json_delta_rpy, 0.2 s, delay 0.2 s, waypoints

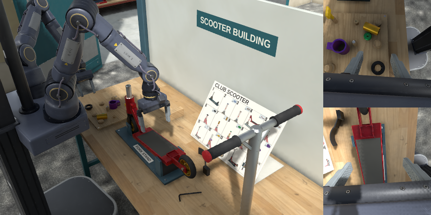R 290 -498 962, -2 -12 -99, -99 17 0, 110. L 331 123 845, -14 -58 -80, -97 24 -1, 59. Base. Camera -387 -1318 1723, 55 63 -54, 73 -68 -5

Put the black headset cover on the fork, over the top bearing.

{"right": {"position": {"x": -0.2, "y": 0.2, "z": -0.2}, "rotation": {"roll": -0.4, "pitch": 0.0, "yaw": -0.1}}, "left": {"position": {"x": -3.7, "y": 20.6, "z": -13.0}, "rotation": {"roll": 0.5, "pitch": 0.1, "yaw": -0.5}}, "base": {"forward": 0.3, "left": 0.7, "turn_left": 0.0}}
